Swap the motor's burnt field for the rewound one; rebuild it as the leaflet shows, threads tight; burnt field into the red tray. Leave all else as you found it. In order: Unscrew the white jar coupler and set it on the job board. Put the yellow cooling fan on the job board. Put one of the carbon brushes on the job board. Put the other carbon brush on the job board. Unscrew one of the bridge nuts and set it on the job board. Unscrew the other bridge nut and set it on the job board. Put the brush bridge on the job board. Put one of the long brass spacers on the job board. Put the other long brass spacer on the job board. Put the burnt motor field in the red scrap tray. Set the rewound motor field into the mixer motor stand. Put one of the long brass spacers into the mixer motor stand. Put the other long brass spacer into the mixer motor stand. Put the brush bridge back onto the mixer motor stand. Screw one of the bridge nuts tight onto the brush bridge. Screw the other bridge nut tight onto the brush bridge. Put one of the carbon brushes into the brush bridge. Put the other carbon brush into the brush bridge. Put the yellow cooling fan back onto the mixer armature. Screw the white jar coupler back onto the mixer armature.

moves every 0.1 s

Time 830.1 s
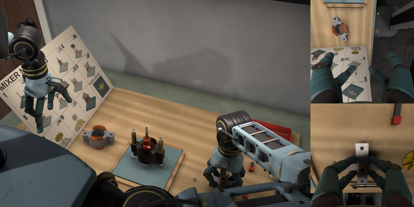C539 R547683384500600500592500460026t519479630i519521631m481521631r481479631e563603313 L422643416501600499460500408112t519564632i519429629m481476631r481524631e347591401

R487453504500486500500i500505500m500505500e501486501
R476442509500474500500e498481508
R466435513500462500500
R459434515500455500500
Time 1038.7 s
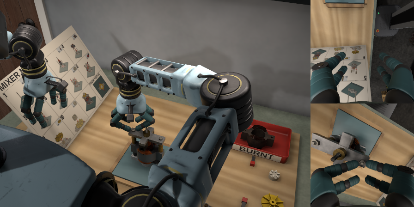C539 R482660416500600500400500496013t519486609i519514609m481513608r481487608e533591360 L422642416501600500460501408074t518545631i519455631m481455631r481545631e347591401

R500484499m500501501
R500469499
R500457499
R500456498
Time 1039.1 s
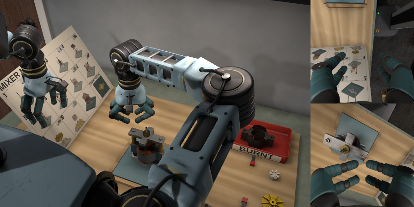C539 R482652416500600500400500496013t519486609i519514609m481514609r481487609e533587359 L422642416501600500460501408074t518545631i519455631m481455631r481545631e347591401

R500468498
hold
R501494499
hold
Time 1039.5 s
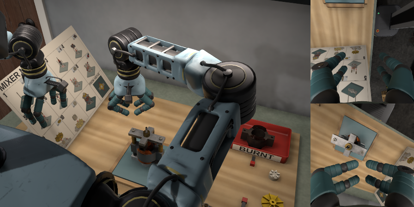C539 R482644416500600500400500496013t519486609i519514609m481514609r481487609e533584358 L422642416501600500460501408074t518545631i519455631m481455631r481545631e347591401

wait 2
Rt500498503i500501503m500502503r500497503
Rt500488514i500512514m500512514r500487514
Rt500471521i500531522m500531522r500468522
Rt500459518i500544519m500544519r500456519
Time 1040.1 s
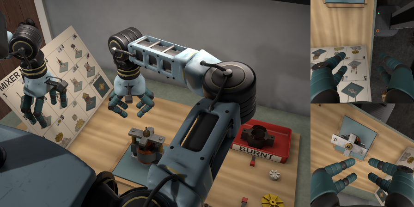C539 R482644416500600500400500496036t519473623i519525622m481525622r481475621e533584358 L422642416501600500460501408074t518545631i519455631m481455631r481545631e347591401

Rt500464509i500539510m500540510r500460510
Ri500526501m500526501r500475502
Rt500489499r500487499
Rm500505499r500495499
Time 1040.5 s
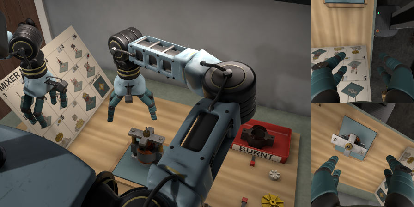C539 R482644416500600500400500496109t518438632i519563632m481563632r481437632e533584358 L422642416501600500460501408074t518545631i519455631m481455631r481545631e347591401

hold
R507499495500502500500t500511500i500488500m500488500r500512500
R520499489500504500500m500488500
R537499481500506500500t500511500i500488500m500489500r500512500
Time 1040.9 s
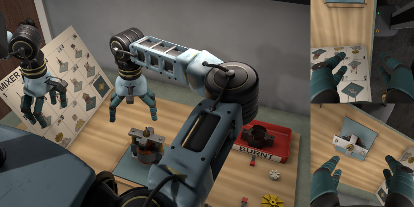C539 R484644415500600500400500498098t518443632i519557632m481557632r481442632e535584357 L422642416501600500460501408074t518545631i519455631m481455631r481545631e347591401

R554500473500509500500t500510499i500489499m500490499r500511499
R564500467500511500500t500511500i500489500m500489500r500511500
R570500464500512500500t500511500i500489500m500489500r500511500
R571500463500512500500t500512500i500488500m500489500r500512500
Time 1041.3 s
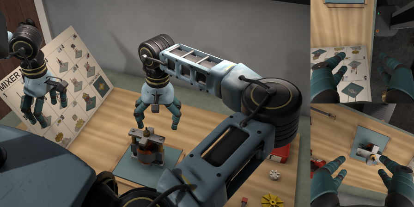C539 R504644405500600501400500509073t519456631i519545631m481546631r481455631e549585343 L422642416501600500460501408074t518545631i519455631m481455631r481545631e347591401

R571502463500512500500t500511500i500488500m500489500r500512500
R570508464499512499500t500511500i500488500m500489500r500512500e529509443
R568518465499512499500t500512500i500488500m500489500r500512500e523513446
R566527466499511499500t500512500i500488500m500488500r500512500e517515451
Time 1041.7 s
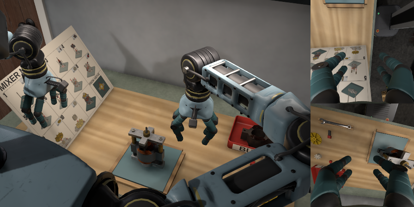C539 R527646393500600501403499523045t519470631i519531631m481533632r481468631e560588323 L422642415501600500460501408074t518545631i519455631m481455631r481545631e347591401

R563535467499511500500t500506500i500493500m500488500r500511500
R561540468499510499500t500505500i500494500m500494500r500506500
R561542468499510499500t500501500i500499500r500501500
R556540470499509499500t500507498i500491497m500492497r500508497
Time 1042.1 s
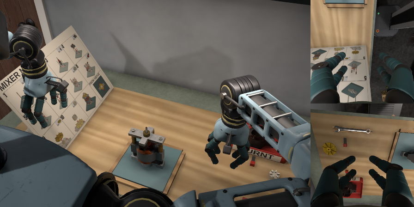C539 R548659383499600501406499534030t519478631i519523631m481524632r481477631e564595308 L422642415501600500460501408074t518545631i519455631m481455631r481545631e347591401

R550536473500509499500t500501500i500498500m500497500r500502500
R537527480500507499500m500498500r500501500
R521515488
hold
